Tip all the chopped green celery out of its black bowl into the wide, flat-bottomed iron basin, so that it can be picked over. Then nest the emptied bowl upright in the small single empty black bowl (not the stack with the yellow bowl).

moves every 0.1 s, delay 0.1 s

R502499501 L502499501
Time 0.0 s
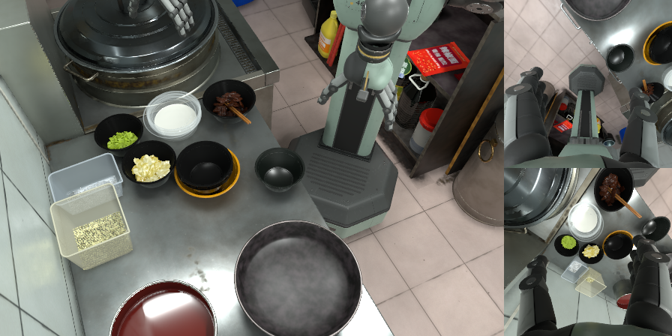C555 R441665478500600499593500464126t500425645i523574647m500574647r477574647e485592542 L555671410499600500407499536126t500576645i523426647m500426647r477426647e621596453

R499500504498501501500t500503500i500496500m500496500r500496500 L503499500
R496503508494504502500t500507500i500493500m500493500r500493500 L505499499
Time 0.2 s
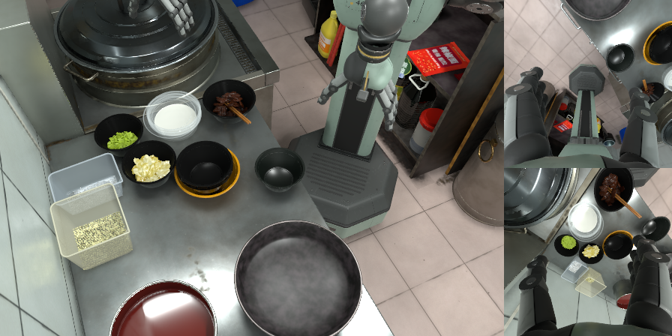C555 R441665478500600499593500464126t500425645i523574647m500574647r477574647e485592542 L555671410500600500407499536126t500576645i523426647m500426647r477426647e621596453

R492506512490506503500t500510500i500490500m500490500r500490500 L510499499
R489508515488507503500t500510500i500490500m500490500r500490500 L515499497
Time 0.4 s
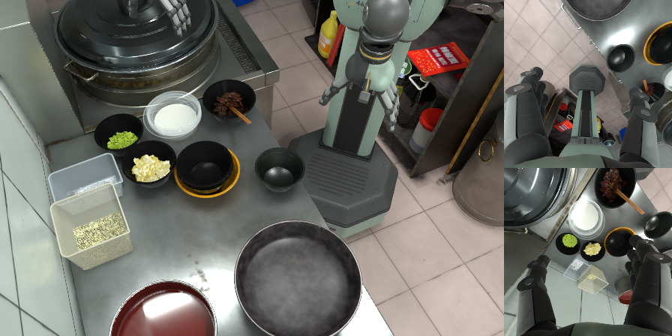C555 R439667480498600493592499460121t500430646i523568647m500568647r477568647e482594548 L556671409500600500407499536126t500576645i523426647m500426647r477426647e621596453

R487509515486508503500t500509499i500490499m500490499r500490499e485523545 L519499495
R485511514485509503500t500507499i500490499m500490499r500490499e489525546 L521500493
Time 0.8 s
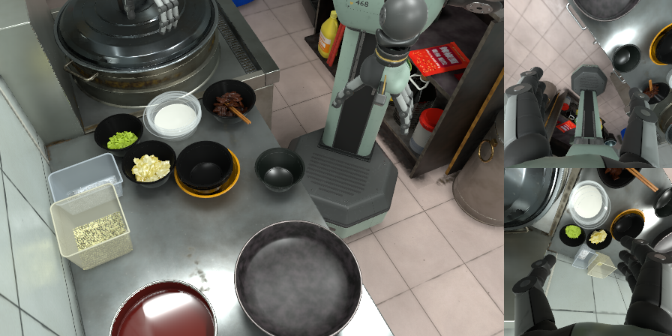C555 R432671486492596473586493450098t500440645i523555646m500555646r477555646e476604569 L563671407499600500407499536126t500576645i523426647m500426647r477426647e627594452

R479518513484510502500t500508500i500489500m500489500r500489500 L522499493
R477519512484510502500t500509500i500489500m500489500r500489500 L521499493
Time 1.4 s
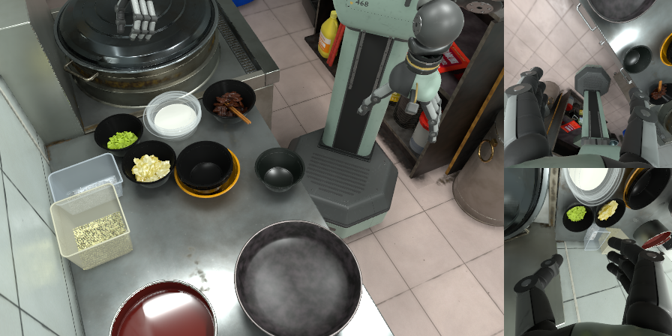C555 R415686492480581445573474436069t500452645i523538647m500538647r477538647e471631593 L576670401499600500407499536126t500576645i523426647m500426647r477426647e637593450

R471540500490512497500t500499500i500499500m500499500r500499500 L506499499
R472542492497510495500t500506499i500494499m500494499r500494499
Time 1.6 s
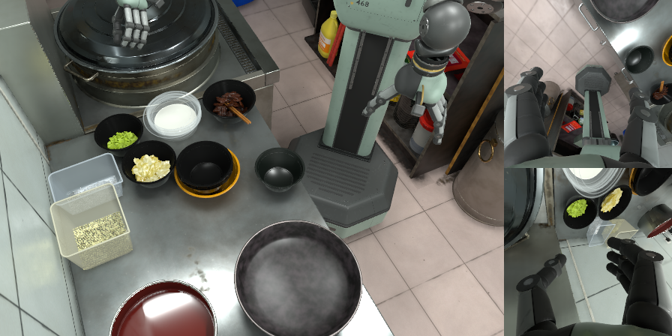C555 R409695492477576439566466433062t500457645i523537647m500537647r477537647e471636597 L578670401499600500407499536126t500576645i523426647m500426647r477426647e639593450

R474541484503508493500t500501499i500499500m500499500r500499500 L501500500
R476541478507506492500t500504499
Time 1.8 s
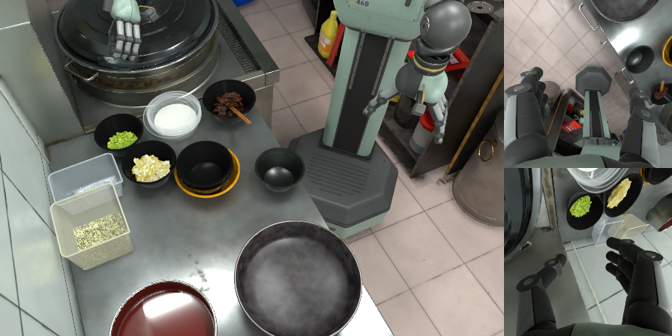C555 R402704489476577440560463429059t500458645i523535646m500535646r477535646e468640594 L578670401499600500407499536126t500576645i523426647m500426647r477426647e639593450

R478539476509506492500t500504499i500499500m500499500r500499500
R480540477509507492500t500512498i500494499m500494499r500494499
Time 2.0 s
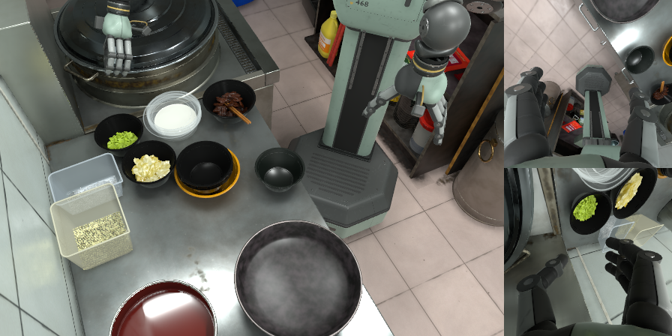C555 R397713484479581446554463424058t500459645i523535646m500535646r477535646e461647584 L578671401500600500407499536126t500576645i523426647m500426647r477426647e639593450

R485540481508506493500t500502500i500501500m500501500r500501500
R490538486506505495500t500500501
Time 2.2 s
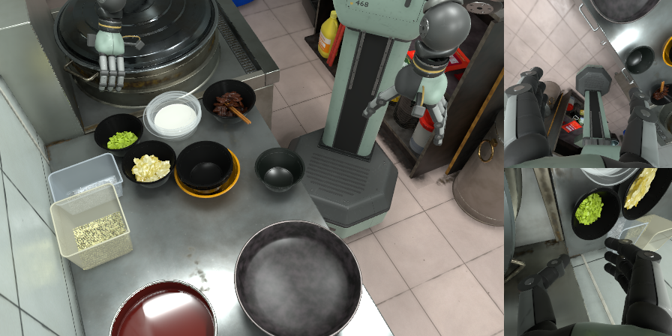C555 R392723479482586452548465420050t500465644i523532646m500532646r477532646e455658572 L578671400499600500407499536126t500576645i523426647m500426647r477426647e639593450

R494533491504504497500
R498527497
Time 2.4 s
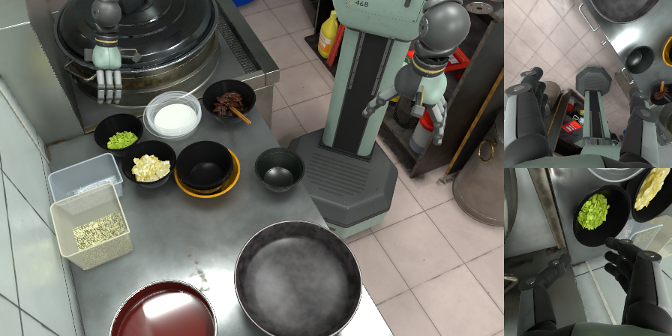C555 R390731476484588456544467417054t500463644i523535646m500535646r477535646e453667563 L578671401499600500407499536126t500576645i523426647m500426647r477426647e639593450

R500516501
R502506502
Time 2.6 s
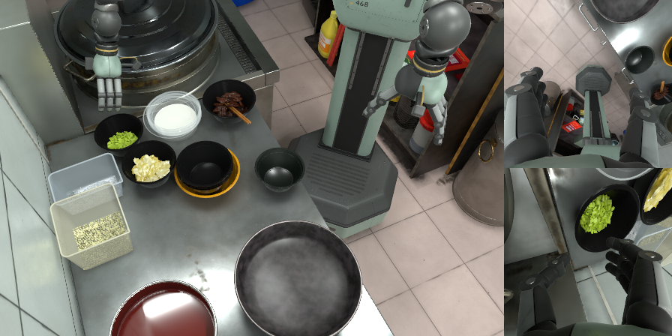C555 R390737476484589457543467416056t500463645i523536646m500536646r477536646e453670559 L578671401499600500407499536126t500576645i523426647m500426647r477426647e640593450

hold
L501500501
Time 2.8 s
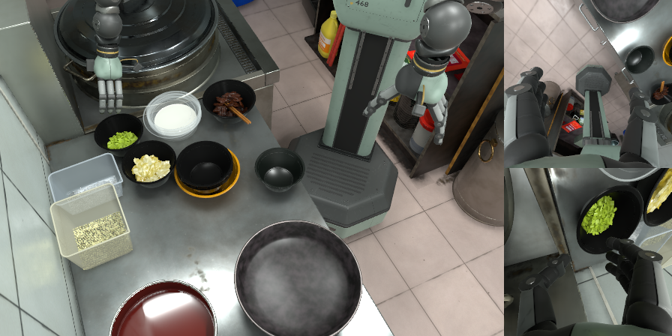C555 R390738476484589457543467416056t500462645i523536646m500536646r477536646e453671559 L578670401499600500407499536126t500576645i523426647m500426647r477426647e640593450

R501499501
hold
L502499501
R503497501 L503499502
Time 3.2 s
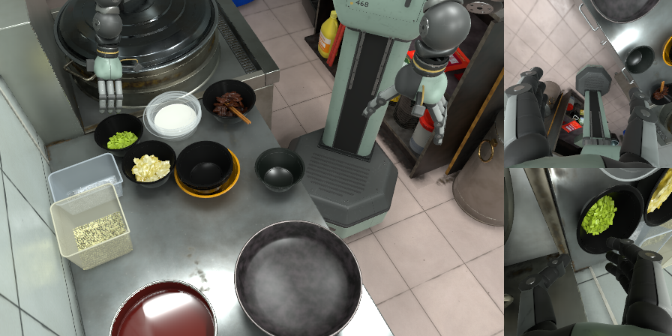C555 R390738476484589457543467416056t500462645i523536646m500536646r477536646e453671559 L578671401499600500407499536126t500576645i523426647m500426647r477426647e639593450

hold
R502498502
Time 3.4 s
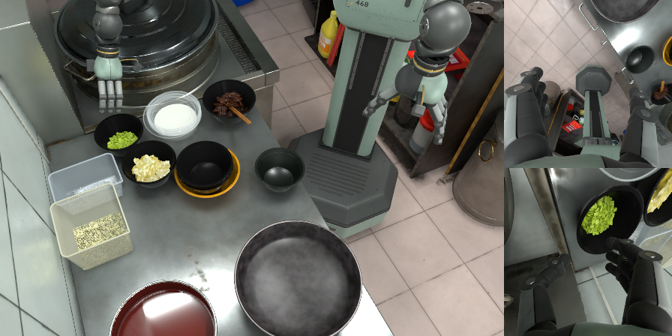C555 R390738476484589457543467416056t500462645i523536646m500536646r477536646e453671560 L578671401500600500407499536126t500576645i523426647m500426647r477426647e640593450

hold
hold
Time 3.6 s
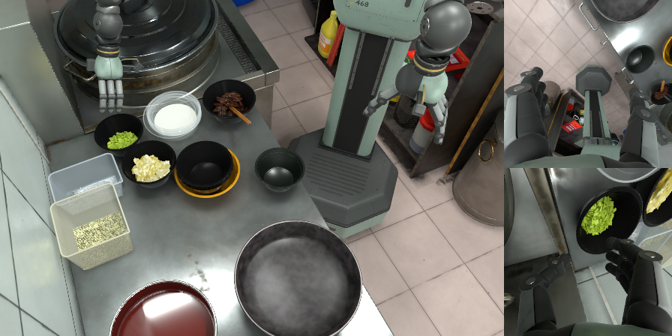C555 R390737476484589457543467416056t500462645i523536646m500536646r477536646e453670560 L578670401499600500407499536126t500576645i523426647m500426647r477426647e640593450

R502508499t500502500i500498500m500498500r500498500
R504518497t500506500i500495500m500495500r500495500
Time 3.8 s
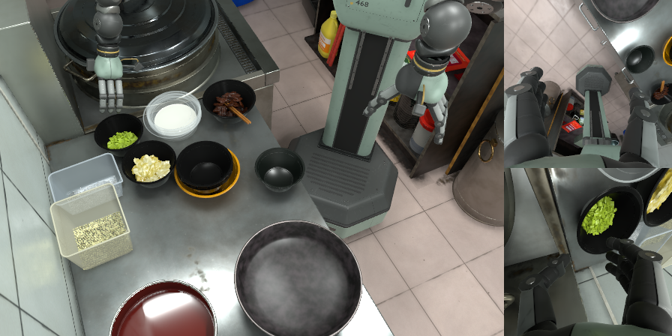C555 R390738476484589457543467416056t500462645i523536646m500536646r477536646e453670560 L578670401499600500407499536126t500576645i523426647m500426647r477426647e640593450

R504523496t500509500i500491500m500491500r500491500
R504523497i500494500m500494500r500494500
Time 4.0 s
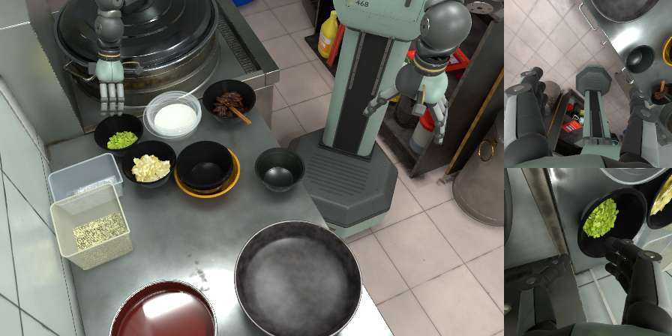C555 R390742475484589457543467416053t500464645i523534646m500534646r477534646e453672559 L578670401499600500407499536126t500576645i523426647m500426647r477426647e640593450

R504519498t500505499i500498500m500498500r500498500
R503514498t500501500i500499500m500499500r500499500
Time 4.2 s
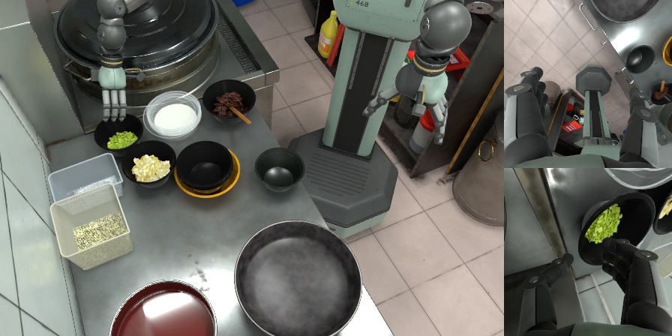C555 R391747474484589457543467416043t500469645i523529646m500529646r477529646e453674559 L578671401499600500407499536126t500576645i523426647m500426647r477426647e640593450

R503509499t500503500i500496500m500496500r500496500
R503505500t500503500i500498500m500498500r500498500
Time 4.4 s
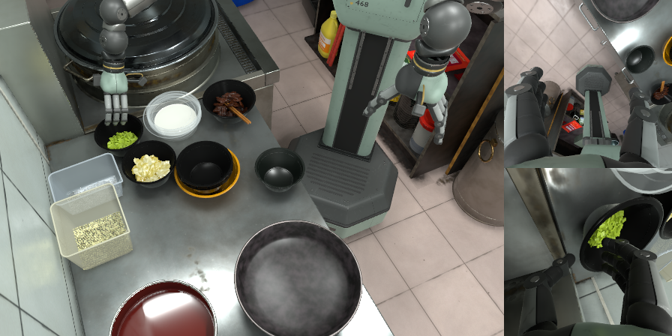C555 R391751474484589457543467416041t500471645i523529646m500529646r477529646e454675558 L578671401499600500407499536126t500576645i523426647m500426647r477426647e640593450

Rt500509498i500496499m500496499r500496499
R501499500t500502500i500498500m500498500r500498500
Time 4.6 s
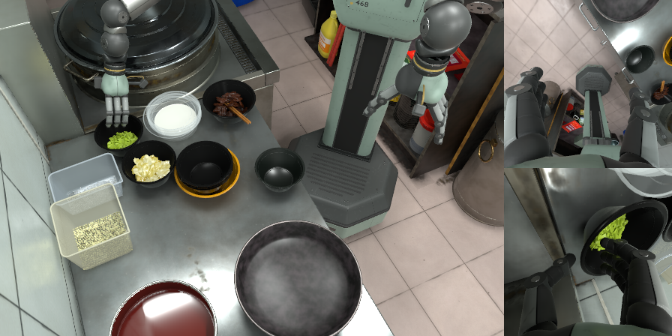C555 R391752473484589457543467416037t500472645i523527646m500527646r477527646e454676558 L578671401499600500407499536126t500576645i523426647m500426647r477426647e640593450

Rt500503500
Rt500507498i500496499m500496499r500496499
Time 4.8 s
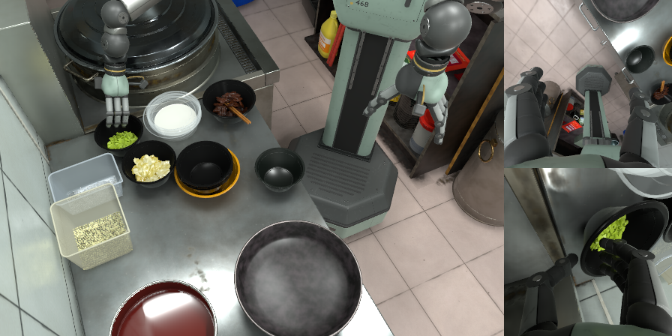C555 R391752473484589457543467416032t500476644i523525646m500525646r477525646e454676558 L578670401499600500407499536126t500576645i523426647m500426647r477426647e640593450

R502499501t500501500i500498500m500498500r500498500
R503500500t500503501i500496501m500496501r500496501
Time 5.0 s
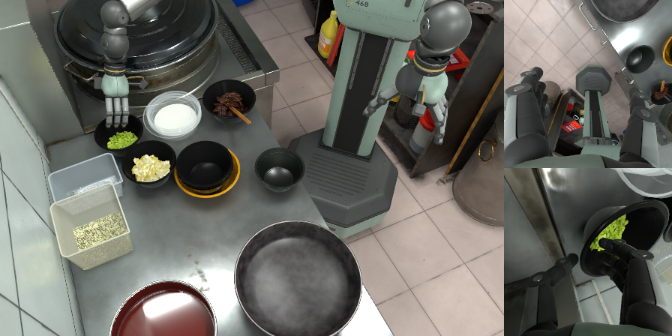C555 R391752473484589457543467416030t500477644i523524646m500524646r477524646e454676558 L578670401499600500407499536126t500576645i523426647m500426647r477426647e640593450

R503501499500501501500t500502502i500497501m500497501r500497501
Rt500503501i500496500m500496500r500496500
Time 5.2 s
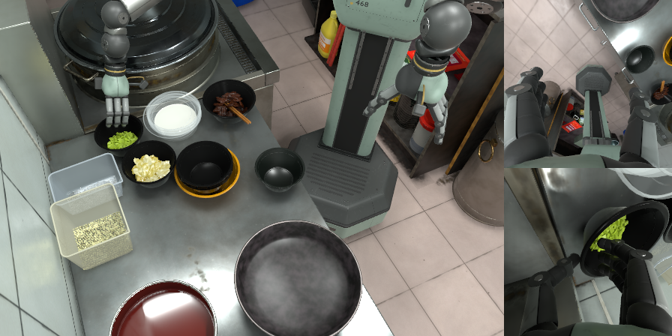C555 R391753473484589457543467416027t500478644i523523646m500523646r477523646e454676558 L578670401499600500407499536126t500576645i523426647m500426647r477426647e640593450

R502499500t500504500i500495500m500495500r500495500
Rt500505500i500495500m500495500r500495500
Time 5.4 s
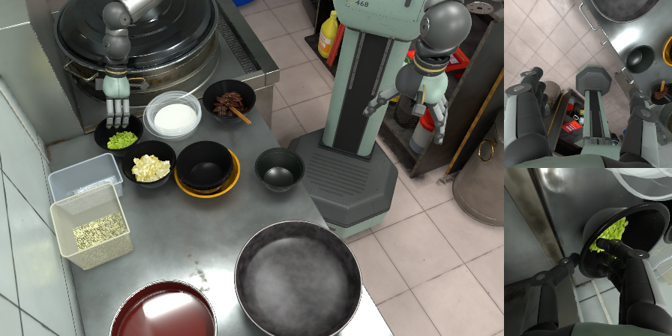C555 R392753473483589457543468415023t500480645i523520647m500520647r477520647e454676558 L578670401499600500407499536126t500576645i523426647m500426647r477426647e640593450

Rt500505500i500495500m500495500r500495500
Rt500505500i500495500m500495500r500495500
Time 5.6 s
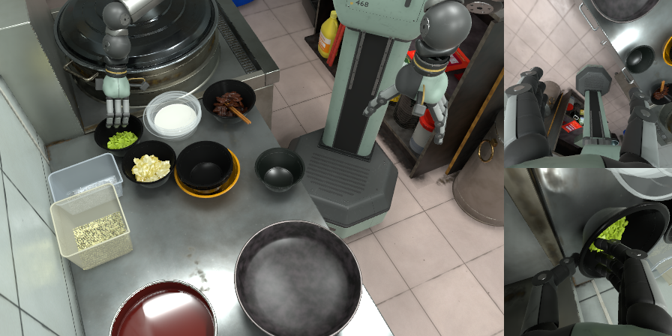C555 R392753473483589457542468415018t500482645i523517647m500517647r477517647e454676558 L578671401499600500407499536126t500576645i523426647m500426647r477426647e640593450

Rt500505500i500495500m500495500r500495500
Rt500505500i500495500m500495500r500495500
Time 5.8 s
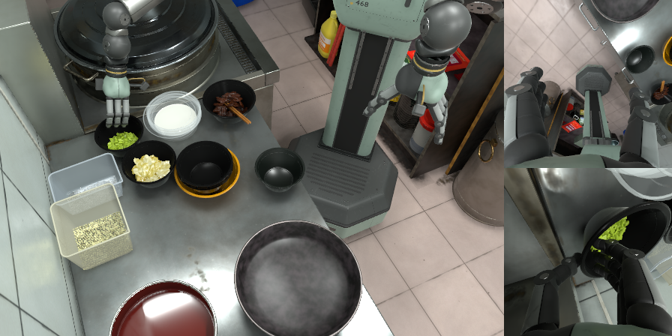C555 R392753473483589457542468415012t500485645i523515647m500515647r477515647e454676558 L578671401499600500407499536126t500576645i523426647m500426647r477426647e640593450

Rt500505500i500495500m500495500r500495500
Rt500499500i500495500m500495500r500495500
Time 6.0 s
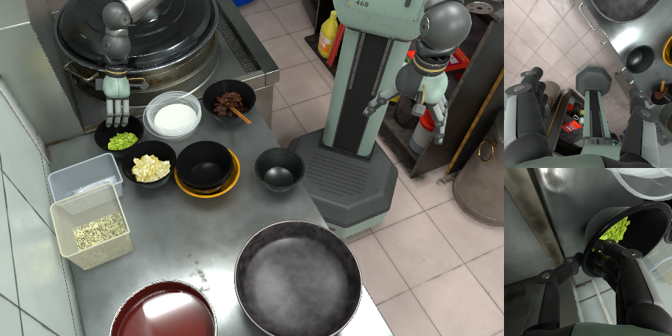C555 R392753473483589457542468415007t500487645i523512647m500512647r477512647e454676558 L578671401499600500407499536126t500576645i523426647m500426647r477426647e640593450

Rt500499500i500499500m500495500r500499500
Rt500503499i500498499m500499500r500498499
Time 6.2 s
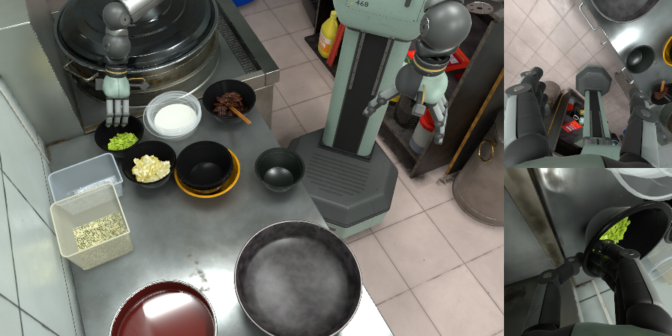C555 R392753473483589457542468415004t500488646i523510647m500509647r477510647e454676558 L578671401499600500407499536126t500576645i523426647m500426647r477426647e640593450

Rt500510496i500496498m500498498r500497498
R501498501t500516493i500493497m500496497r500494497
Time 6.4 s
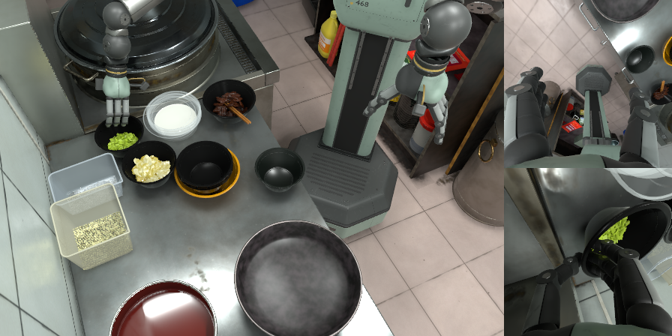C555 R392753473483589457542468415003t500487646i523510647m500507647r477510647e454676558 L578671401499600500407499536126t500576645i523426647m500426647r477426647e640593450

R501492501499500499500t500517492i500492496m500494497r500492497
R501484501498500499500t500515493i500491496
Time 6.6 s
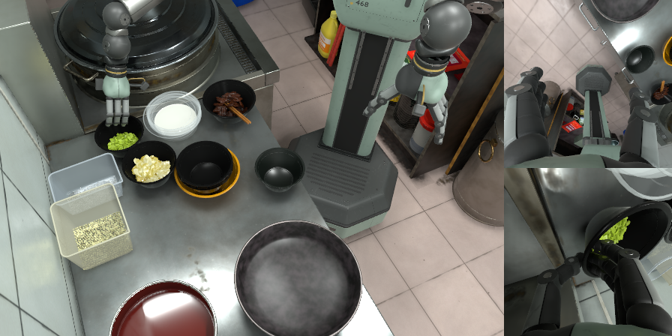C555 R392753473483589457542468415000t500489645i523510647m500506646r477510647e454676558 L578671401499600500407499536126t500576645i523426647m500426647r477426647e640593450

R501475502495499497500 L502499501
R501468502491499495500r500491496
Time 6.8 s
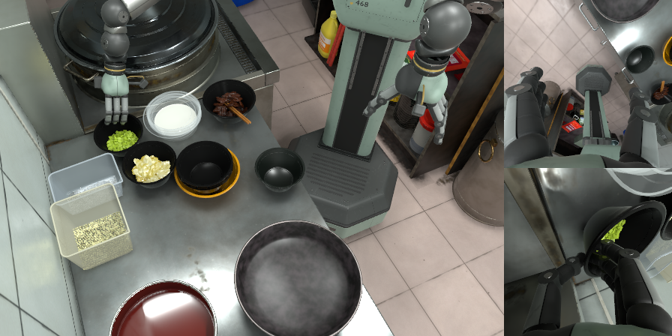C555 R391750473484588456542466416000t500490644i523510647m500506646r477510647e454675559 L578671401500600500407499536126t500576645i523426647m500426647r477426647e640593450

R502460501489500494500t500513494
R507454497489500494500
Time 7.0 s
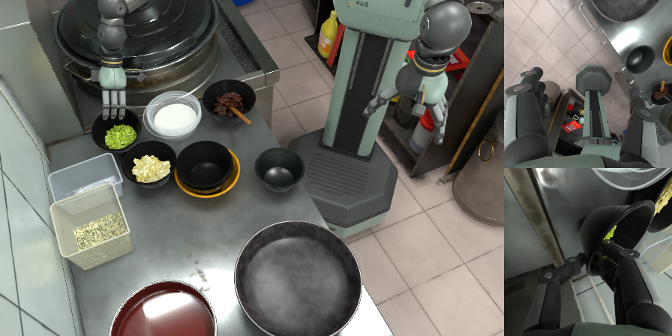C555 R391744473487586450541459419000t500491644i523510647m500507646r477510647e454672561 L578670401499600500407499536126t500576645i523426647m500426647r477426647e640593450

R515456485493499497500
R524464473497498499500
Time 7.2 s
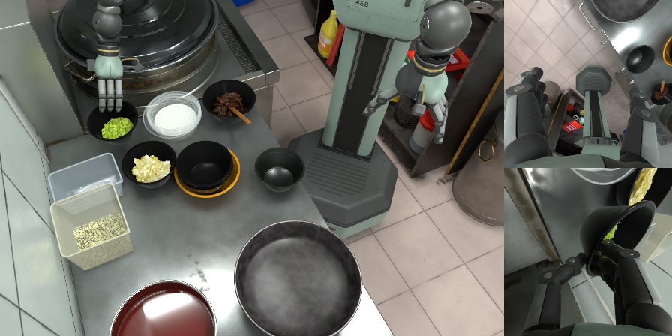C555 R392734472491582443539451422000t500491644i523510647m500507646r477510647e454669564 L578670401500600500407499536126t500576645i523426647m500426647r477426647e640593450

R531475464499498500500
R534484460500497500500
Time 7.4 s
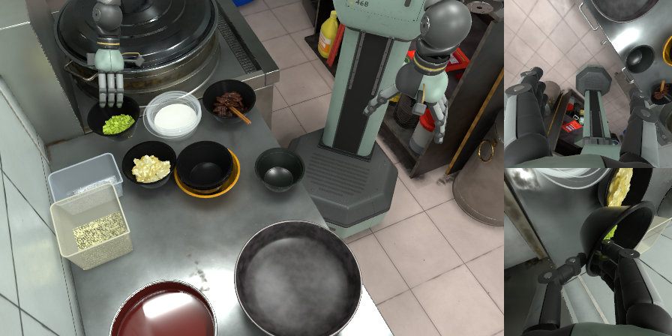C555 R397726466492581441540449424000t500491644i523510647m500507646r477510647e453668563 L578670401499600500407499536126t500576645i523426647m500426647r477426647e640593450

R535492458500495500500
R533496458500495500500
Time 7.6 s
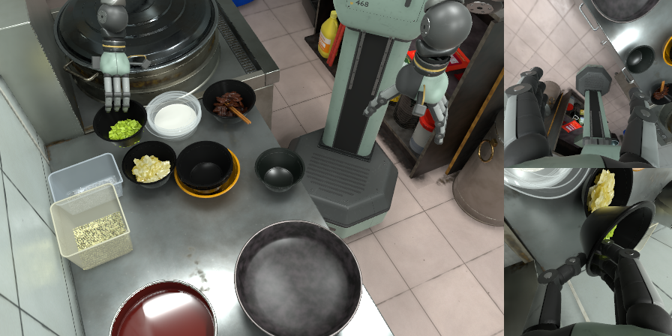C555 R404723457494581442541449425000t500491644i523510647m500507646r477510647e453670559 L578670401499600500407499536126t500576645i523426647m500426647r477426647e640593450

R533499458500494500500
R533499458499493500500
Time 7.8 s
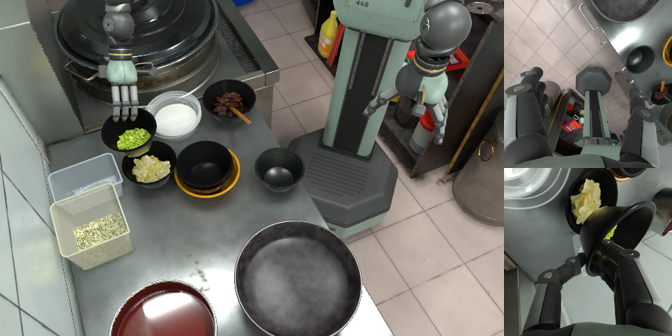C555 R411722448496581441544449426000t500491644i523510647m500507646r477510647e453674552 L578670401500600500407499536126t500576645i523426647m500426647r477426647e640593450

R531498460499492500500
R527498465500493500500e503503467
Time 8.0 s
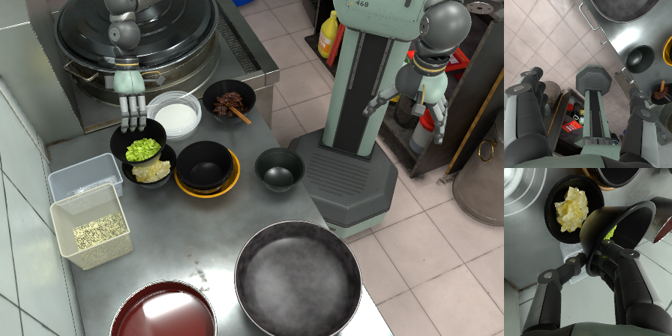C555 R418722439499581441548449429000t500491644i523510647m500507646r477510647e453677545 L578670401500600500407499536126t500576645i523426647m500426647r477426647e640593450

R521498472500494500500
R516498480499495500500
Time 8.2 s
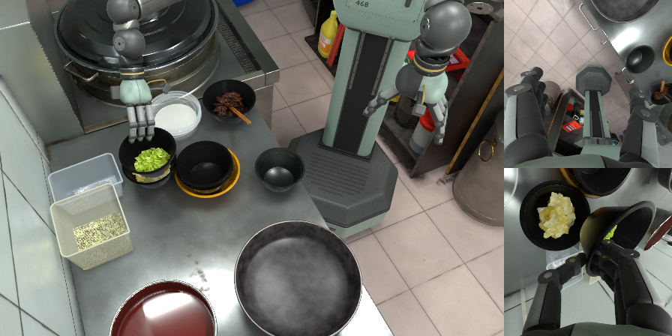C555 R424722430502581441552449432000t500491644i523510647m500507646r477510647e454677538 L578670401499600500407499536126t500576645i523426647m500426647r477426647e640593450

R509499490
hold
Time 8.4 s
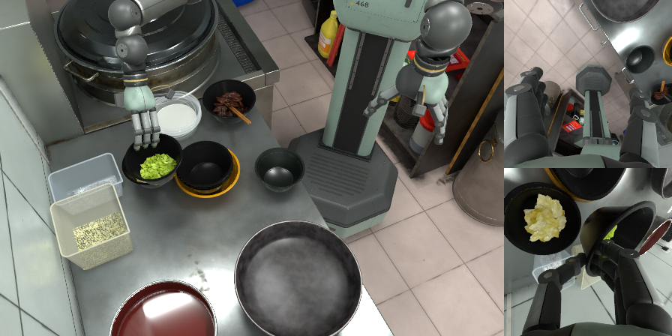C555 R428722425505581441555449434000t500491644i523510647m500507646r477510647e454678533 L578671401499600500407499536126t500576645i523426647m500426647r477426647e640593450

hold
hold
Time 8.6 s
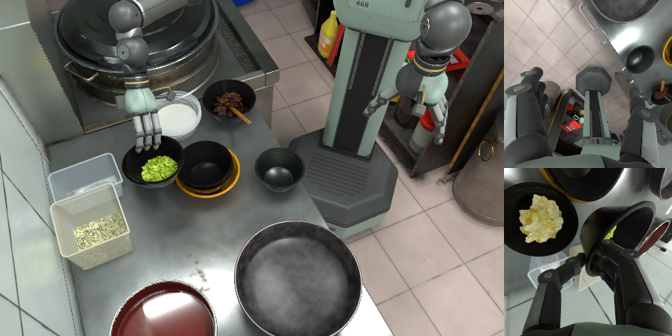C555 R428722424505581441555448434000t500491644i523510647m500507646r477510647e455678533 L578670401499600500407499536126t500576645i523426647m500426647r477426647e640593450

hold
hold
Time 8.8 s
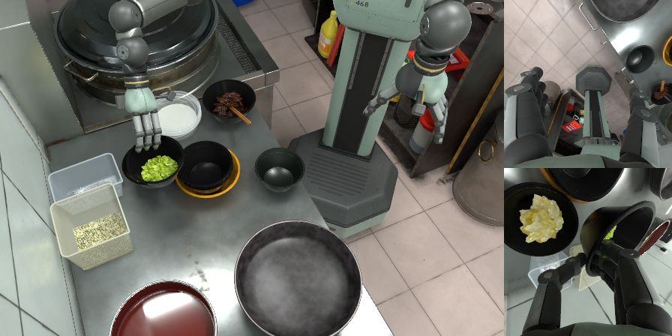C555 R428722425505580441555448434000t500491644i523510647m500507646r477510647e455678533 L578670401499600500407499536126t500576645i523426647m500426647r477426647e640593450

hold
Rt500512495i500490496m500494497r500490496
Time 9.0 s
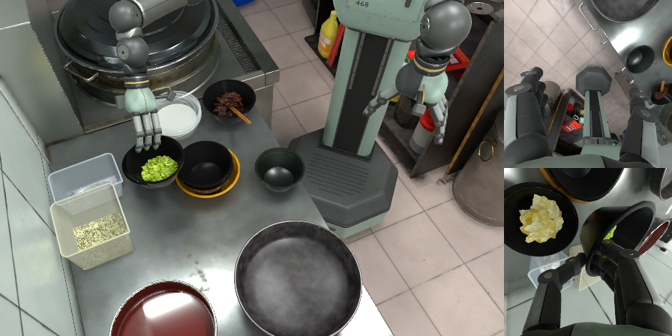C555 R428722425505580441555448434000t500491644i523510647m500507646r477510647e455678533 L578670401499600500407499536126t500576645i523426647m500426647r477426647e640593450

R504498497500499500500
R511498487500497500500
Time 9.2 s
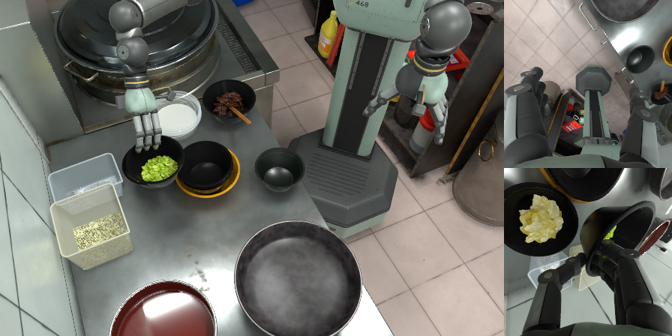C555 R428722425505580441555448434000t500491644i523510647m500506646r477510647e455678533 L578670401499600500407499536126t500576645i523426647m500426647r477426647e640593450

R518499476500494500500
R524499467500492500500
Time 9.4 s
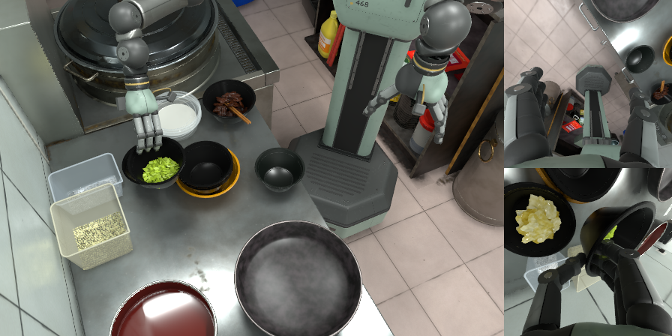C555 R430722422506580441556448435000t500490644i523510647m500506646r477509647e455678530 L578670401500600500407499536126t500576645i523426647m500426647r477426647e640593450

R528498461500491500500
R531498458500490501500
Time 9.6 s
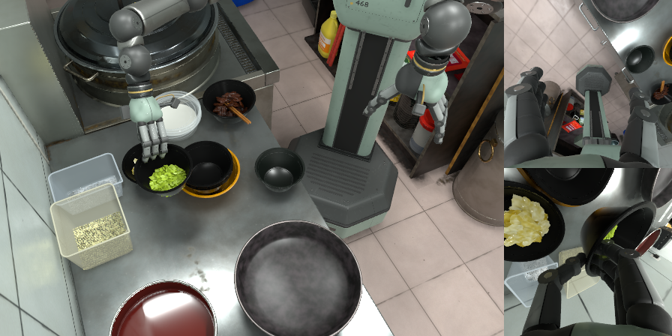C555 R435722415510581442560448439000t500490644i523510647m500506646r477509647e457678522 L578670401500600500407499536126t500576645i523426647m500426647r477426647e640593450

R531497457499491502500
R532495457498492503500
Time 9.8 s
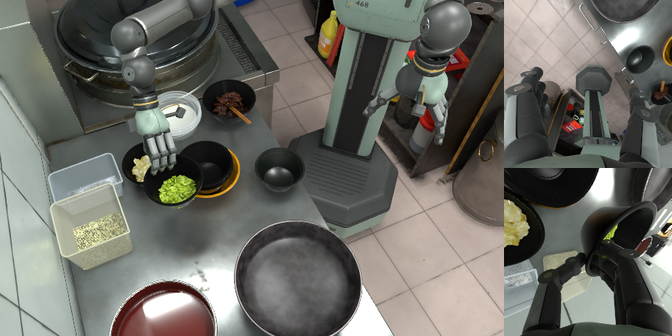C555 R442722405514581443565449444000t500490644i523510647m500506646r477509647e460676513 L578671401500600500407499536126t500576645i523426647m500426647r477426647e640593450

R533494458496492505500
R533492458495492506500
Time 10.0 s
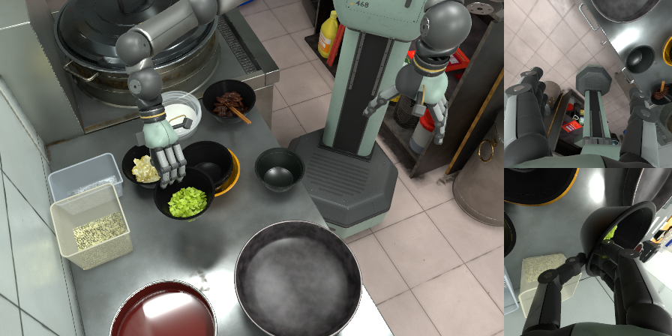C555 R448721395516580443569449448000t500490644i523510647m500506646r477509647e464674504 L578670401500600500407499536126t500576645i523426647m500426647r477426647e640593450

R533492459495491507500
R535493458495490509500
